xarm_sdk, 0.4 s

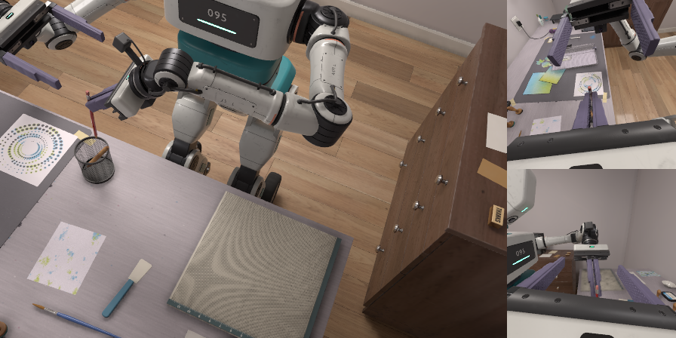R 426 -179 361, 8 99 -7, 99 -9 -11, 128. L 446 -147 260, 7 -73 -68, -100 -9 0, 6. Camera 932 337 1032, -53 -12 -84, -38 92 11
right.set_servo_cartesian([426.3, -179.0, 361.3, -121.3, -82.3, 26.5])
right.set_gripper_position(850)
left.set_servo_cartesian([445.5, -146.9, 260.3, -179.9, -47.1, -84.8])
left.set_gripper_position(38)

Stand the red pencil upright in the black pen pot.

right.set_servo_cartesian([426.7, -178.9, 361.1, -121.3, -82.3, 26.5])
left.set_servo_cartesian([446.2, -151.8, 192.3, -179.9, -47.1, -84.8])
left.set_gripper_position(0)
